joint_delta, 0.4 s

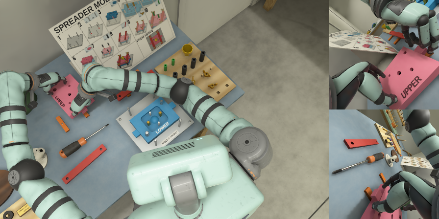R joints 80 13 -40 72 96 -88 -20, 562 118 36, 26 4 -97, -18 98 -1, 26, tips 13 13 105, 13 66 105, 5 37 63. L joints 85 40 -46 48 125 -91 -32, 680 155 46, 5 1 -100, -21 98 0, 33, tips 13 -8 105, 13 -70 105, 5 -37 63. Torso joints 169. Base. Camera 107 45 959, 29 -18 -94, -55 -84 0

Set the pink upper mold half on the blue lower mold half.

R485497496499487513487487t500510500i500492500m500500500 L500500500500500500500499t500500500i500500500m500499500 B500500500
